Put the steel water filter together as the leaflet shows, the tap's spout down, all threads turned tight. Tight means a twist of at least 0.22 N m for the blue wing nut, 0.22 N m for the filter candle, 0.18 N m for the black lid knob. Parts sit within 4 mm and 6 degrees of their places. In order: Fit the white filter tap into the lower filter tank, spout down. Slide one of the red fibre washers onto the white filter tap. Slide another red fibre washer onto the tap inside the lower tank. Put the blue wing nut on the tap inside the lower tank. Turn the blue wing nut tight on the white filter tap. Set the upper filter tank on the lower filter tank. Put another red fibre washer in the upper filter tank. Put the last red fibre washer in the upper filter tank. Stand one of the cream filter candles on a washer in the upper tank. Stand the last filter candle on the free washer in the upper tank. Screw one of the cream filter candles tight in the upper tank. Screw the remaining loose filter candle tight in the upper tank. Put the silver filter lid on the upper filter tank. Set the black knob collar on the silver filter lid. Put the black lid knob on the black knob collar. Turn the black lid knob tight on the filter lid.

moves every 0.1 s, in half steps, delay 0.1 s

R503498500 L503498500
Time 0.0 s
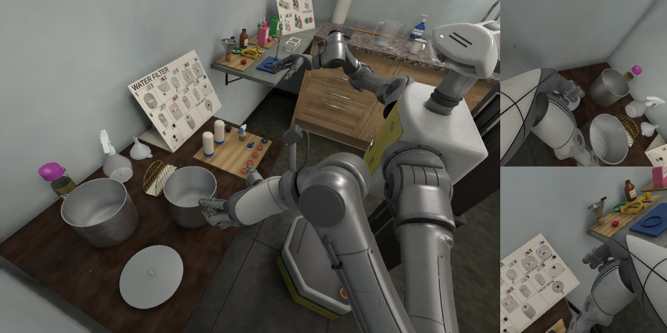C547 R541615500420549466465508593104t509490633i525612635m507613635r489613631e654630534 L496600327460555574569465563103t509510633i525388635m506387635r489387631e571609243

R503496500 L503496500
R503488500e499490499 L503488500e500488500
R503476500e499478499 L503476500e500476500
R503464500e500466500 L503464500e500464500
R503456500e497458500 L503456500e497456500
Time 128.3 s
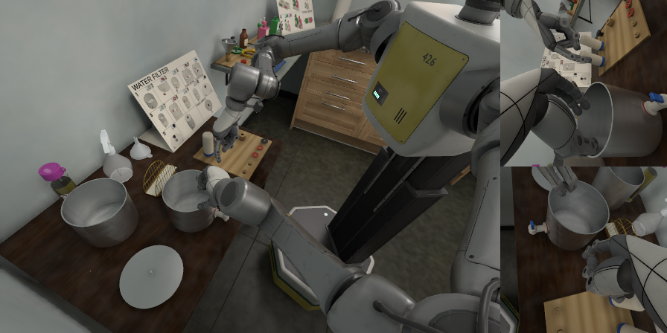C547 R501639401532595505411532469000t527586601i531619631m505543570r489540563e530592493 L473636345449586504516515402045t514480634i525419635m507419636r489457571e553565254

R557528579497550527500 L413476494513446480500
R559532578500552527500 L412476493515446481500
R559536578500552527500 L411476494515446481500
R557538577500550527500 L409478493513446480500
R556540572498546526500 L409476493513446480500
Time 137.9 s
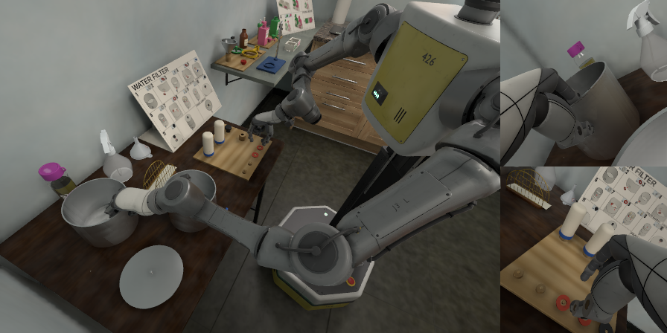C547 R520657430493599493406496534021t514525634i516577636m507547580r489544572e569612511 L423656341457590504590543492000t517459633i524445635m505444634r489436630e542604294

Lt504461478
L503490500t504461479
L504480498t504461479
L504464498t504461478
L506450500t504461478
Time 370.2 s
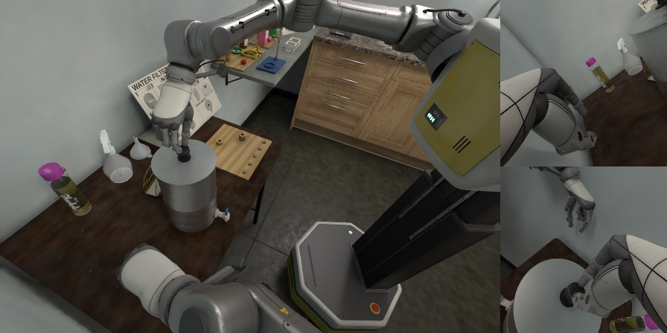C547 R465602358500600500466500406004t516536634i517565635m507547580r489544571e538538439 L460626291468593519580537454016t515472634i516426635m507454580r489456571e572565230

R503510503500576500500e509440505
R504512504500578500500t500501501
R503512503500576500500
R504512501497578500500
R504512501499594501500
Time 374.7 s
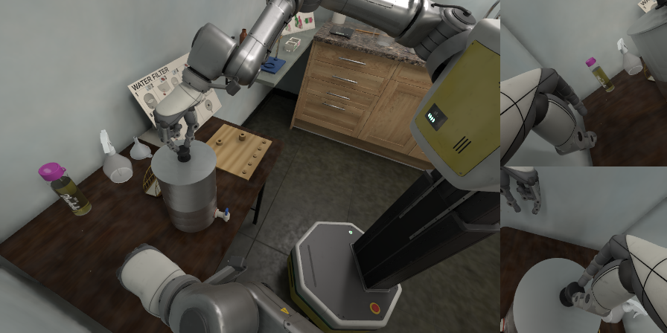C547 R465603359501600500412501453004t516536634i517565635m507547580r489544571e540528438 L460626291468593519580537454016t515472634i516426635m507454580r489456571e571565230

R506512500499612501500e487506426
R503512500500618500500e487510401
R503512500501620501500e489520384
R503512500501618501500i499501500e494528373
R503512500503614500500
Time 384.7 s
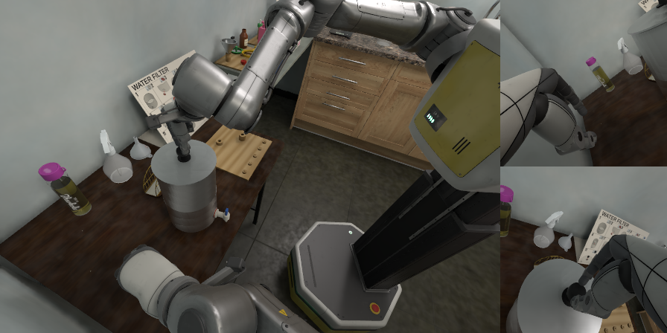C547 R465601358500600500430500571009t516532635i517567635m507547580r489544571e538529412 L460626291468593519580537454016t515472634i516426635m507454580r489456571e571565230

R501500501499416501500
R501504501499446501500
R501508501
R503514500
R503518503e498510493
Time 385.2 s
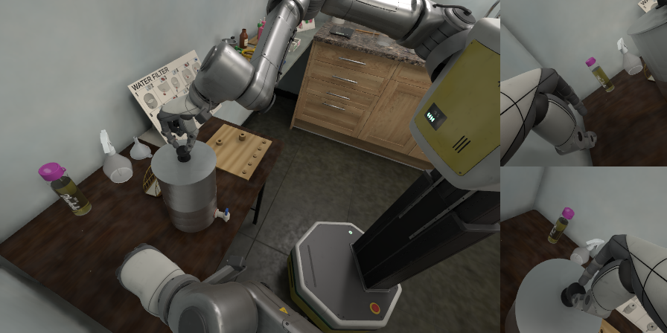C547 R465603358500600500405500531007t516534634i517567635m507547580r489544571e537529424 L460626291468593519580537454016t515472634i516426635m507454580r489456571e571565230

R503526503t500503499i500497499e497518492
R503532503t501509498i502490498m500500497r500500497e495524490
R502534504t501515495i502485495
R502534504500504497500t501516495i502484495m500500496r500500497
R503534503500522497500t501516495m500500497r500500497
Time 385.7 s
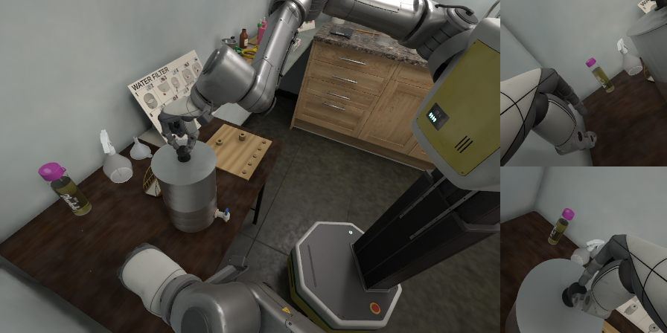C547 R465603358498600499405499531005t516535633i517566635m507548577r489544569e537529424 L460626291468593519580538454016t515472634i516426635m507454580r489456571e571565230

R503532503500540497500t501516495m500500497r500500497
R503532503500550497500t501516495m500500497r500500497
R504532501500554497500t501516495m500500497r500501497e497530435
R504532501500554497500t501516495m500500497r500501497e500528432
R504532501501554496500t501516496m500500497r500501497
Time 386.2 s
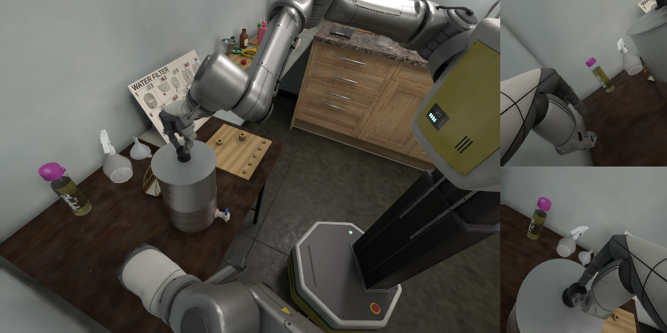C547 R465603358498600499423499564005t516535633i517565634m507548573r489544564e537532412 L460626291468593519580537454016t515472634i516426635m507454580r489456571e571565230

R504532501501556496500t501516496m500500497r500501497
R504532501500556497500t501516496m500500497
R506532500500554497500t501516495m500501497r500501498
R506534500501550499500t501516495r500501499
R506534500501534499500t501516495
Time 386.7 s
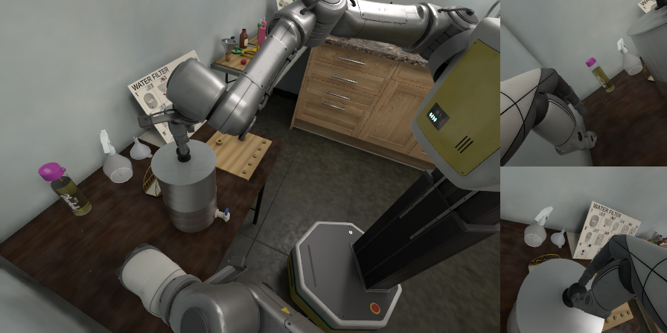C547 R464603358499600499461500592005t516535634i517565634m507549568r489546560e539539395 L460626291468593519580537454016t515472634i516426635m507454580r489456571e571565230

Rt501515495
Rt501515495
Rt501515495
Rt501516496
Rt501516496
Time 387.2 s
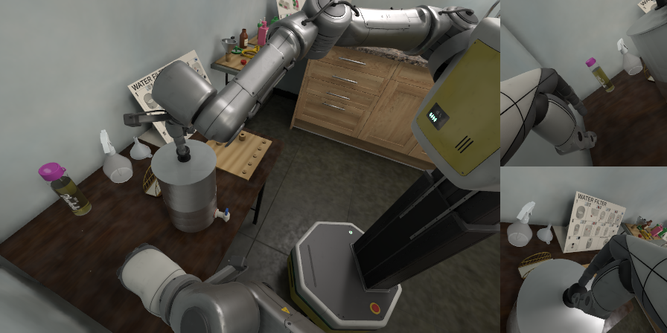C547 R464603358499600500469500595006t516535633i517565634m507549567r489547560e540540392 L460626291468593519580537454016t515472634i516426635m507454580r489456571e571565230

Rt501516496
Rt501515495
R507532498t501515495
R507526498t501515495
R507520498t501515496
R507512501t501515496
R507504501t501515495
R507498501t501515495
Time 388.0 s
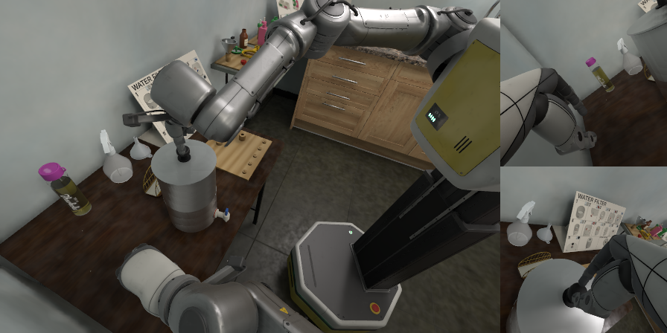C547 R464603358500600500470500595005t516536633i517566635m507549567r489547560e540539393 L460626291468593519580537454016t515472634i516426635m507454580r489456571e571565230

R507492501t501513496i502486496
R507488501t501512497i502487496
R506488503t501510497i502489496
Rt500506498i501492497
Rt498490503i498509503m499498513r500497511
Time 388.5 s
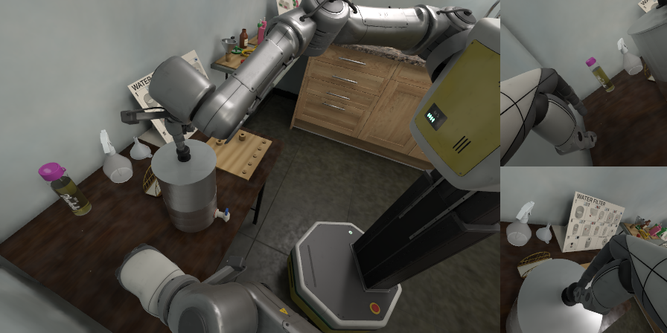C547 R465601358500600500470500595000t518544631i518558632m507549567r489547560e540538393 L460626290468593519580537454016t515472634i516426635m507454580r489456571e572565230

hold
hold
Rm500500502r500500503
Ri500501500m500500501
R506496503
R509494505
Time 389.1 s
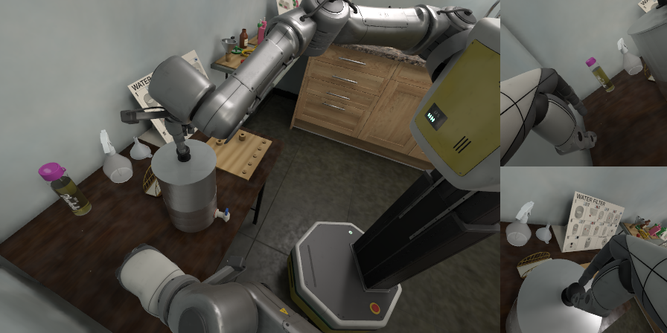C547 R465601358500600500470500595006t516534635i517567635m507547580r489543571e540538393 L460626291468593519580537454016t515472634i516426635m507454580r489456571e571565230

R509494508
hold
hold
hold
R503500503500458500500
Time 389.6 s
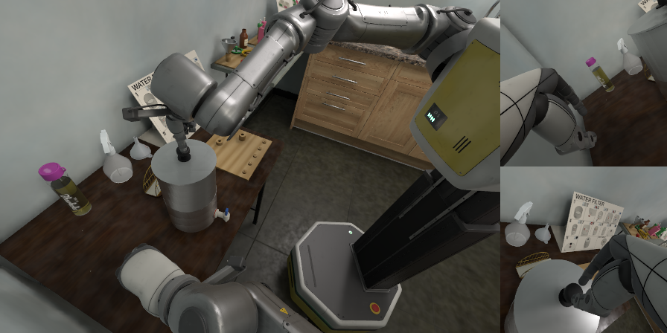C547 R465601359500600500470500596006t516534635i517567635m507547580r489544571e539537395 L460626291468593519580537454016t515472634i516426635m507454580r489456571e571565230

R504500504500418500500
R506500508500428500500 L503496506
R505506507499466499500
R503514500
R503520497499498501500e498510490
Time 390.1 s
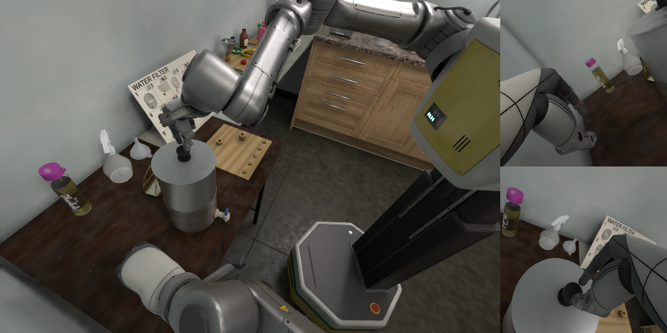C547 R465602359500600500433500574006t516534635i517567635m507547580r489544571e537533410 L460626291468593519580537454016t515472634i516426635m507454580r489456571e571565230

R503522500e498514493
R504526504e497520492
R502530504t500499500
hold
R503528503500512497500t500499500
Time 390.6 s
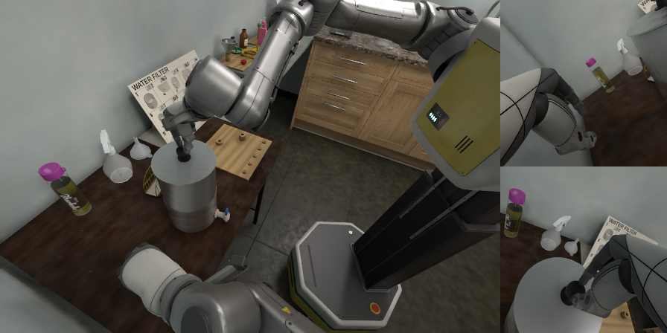C547 R465603359498600500433499575007t516534634i517567635m507547581r489544571e537533410 L460625291468593519580537454016t515472634i516426635m507454580r489456571e571565230

R503528503500528497500
R503528500500538497500
R504528501500540497500
R506528500500542497500
R506528500500542497500i498501501
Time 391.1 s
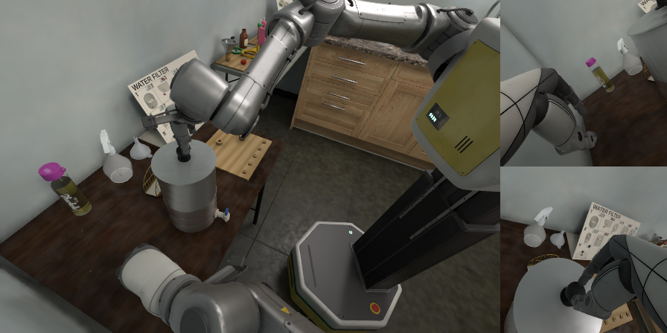C547 R465603359499600500458500591008t516532634i518566635m507547581r489544571e538538400 L460626291468593519580537454016t515472634i516426635m507454580r489456571e571565230

R506528500500530497500t500502501
Ri498501501
hold
Rt500503500i498501501
hold
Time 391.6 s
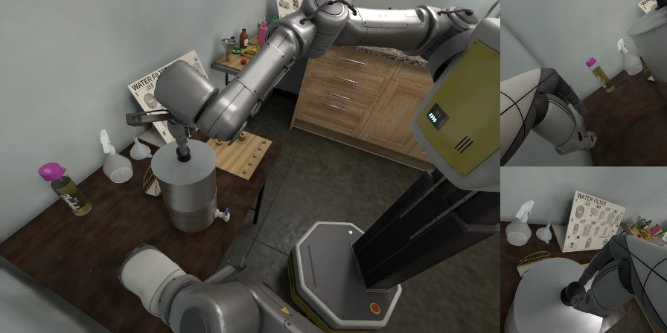C547 R465603359499600500469500595008t516533635i517567636m507547580r489544571e539540395 L460626291468593519580537454016t515472634i516426635m507454580r489456571e571565230

hold
Ri498502500
Rt500504499
Rt501505499
R506522503t500501499i498505500
R506510503t500496499i498509500
R504494504500502500500t499491500i498514500
R504472504t498486500i498516500e503482494
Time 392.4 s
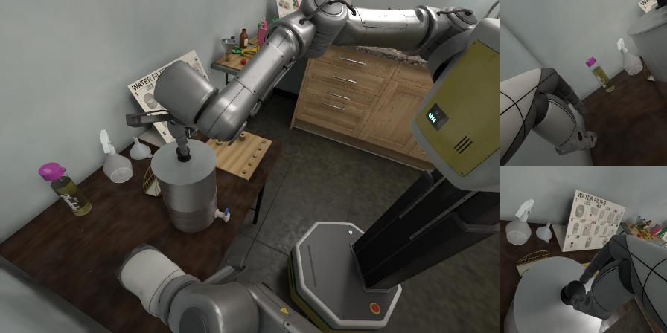C547 R465603359500600500470500595014t515531633i515576636m507547581r489544571e539539395 L460626291468593519580537454016t515472634i516426635m507454580r489456571e571565230

R508446510500496503500t497482500i500511500e499460507
R515426516502488504500t498487500i501507500
R527440536506474508500i502504500
R535466556510458512500i501502500
R543486574513444515500
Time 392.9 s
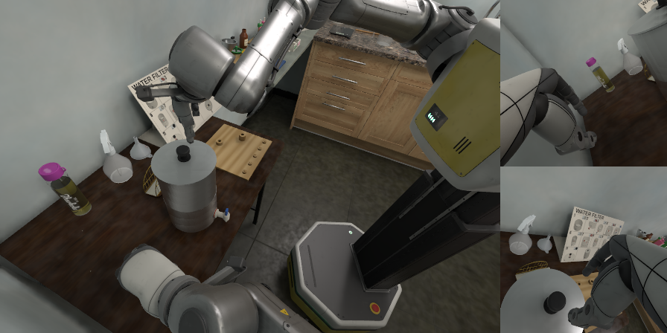C547 R469590365493600504453493588039t512513634i516588636m507547580r489544571e538525412 L460626290468593519580537454016t515472634i516426635m507454580r489456571e571565230

R550494581513436515500
R555496585515432516500
R558496585515432516500e536474644
R558496585515432516500e549480645
R556498587515432516500e560492644
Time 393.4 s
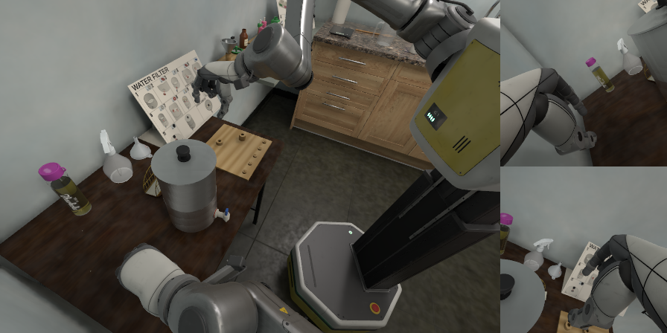C547 R482589387473596507415473544039t512513634i516588636m507547580r489544571e546515451 L460626291468593519580537454016t515472634i516426635m507454580r489456571e571565230

R549500577513438515500e564504632
R540500563509450511500
R525500541507468507500
R509500519
hold
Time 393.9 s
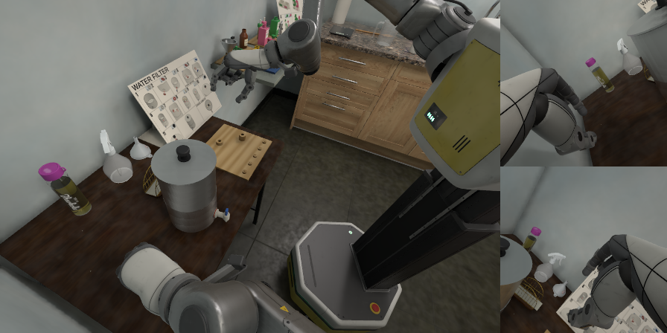C547 R490588400462593503408462508039t512513634i516588636m507547580r489544571e559516474 L460626291468593519580537454016t515472634i516426635m507454580r489456571e571565230

hold
hold
hold
hold
hold
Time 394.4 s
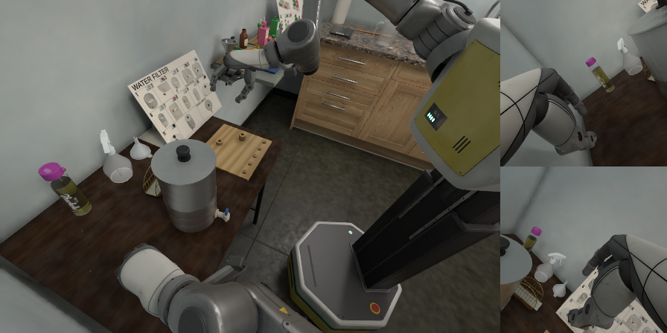C547 R490588400463593504408463508039t512513634i516588636m507547580r489544571e559516474 L460626291468593519580537454016t515472634i516426635m507454580r489456571e571565230

hold
hold
hold
hold
hold
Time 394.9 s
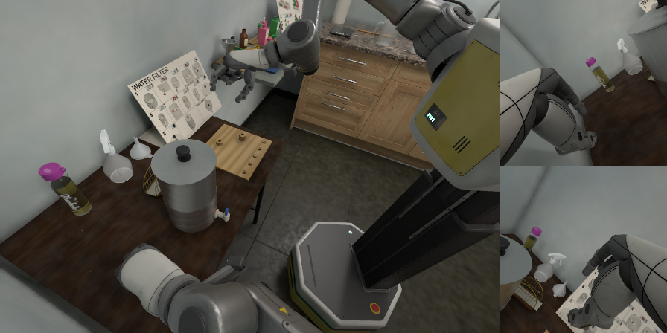C547 R489588400463593504408463508039t512513634i516588636m507547580r489544571e559516474 L460626291468593519580537454016t515472634i516426635m507454580r489456571e571565230

hold
hold
hold
hold
hold
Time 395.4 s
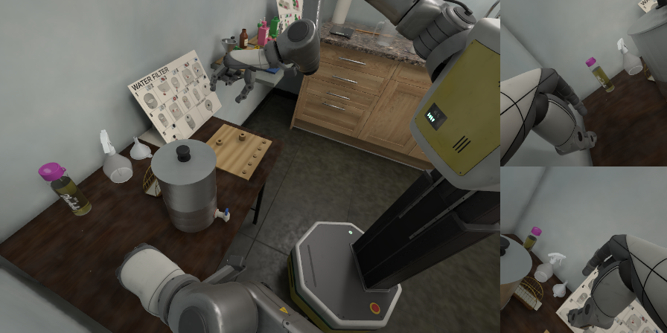C547 R490588400463593504408463508039t512513634i516588636m507547580r489544571e559516474 L460626291468593519580537454016t515472634i516426635m507454580r489456571e571565230

done
